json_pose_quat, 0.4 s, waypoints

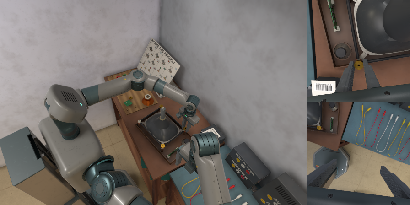R 348 -400 379, 0 0 -100, 0 -100 0, 128. L 658 -125 90, 0 -1 -100, 2 100 -1, 26. Base. Camera 54 -508 1144, 42 50 -76, 78 -63 2
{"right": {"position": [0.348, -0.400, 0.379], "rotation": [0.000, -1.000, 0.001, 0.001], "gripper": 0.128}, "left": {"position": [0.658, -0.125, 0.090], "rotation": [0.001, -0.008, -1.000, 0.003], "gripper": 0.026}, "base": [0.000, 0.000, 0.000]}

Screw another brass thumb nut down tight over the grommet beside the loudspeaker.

{"left": {"position": [0.659, -0.124, 0.089], "rotation": [0.004, -0.330, -0.944, -0.002], "gripper": 0.016}}
